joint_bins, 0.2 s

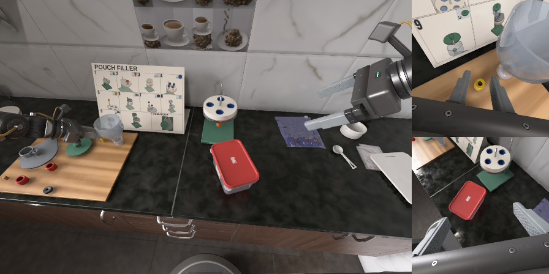R joints 111 67 -67 138 -74 19 -64, 427 -260 368, 41 49 -77, 83 -55 9, 110. L joints 80 61 -105 67 -26 31 -117, 641 468 63, 48 -54 -69, -75 -66 0, 34. Torso joints 767. Base. Camera 128 -1 610, 66 -1 -75, -1 -100 0

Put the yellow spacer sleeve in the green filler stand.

128 128 128 128 128 128 128 255 121 126 129 125 133 127 128 79 128 128 128 128
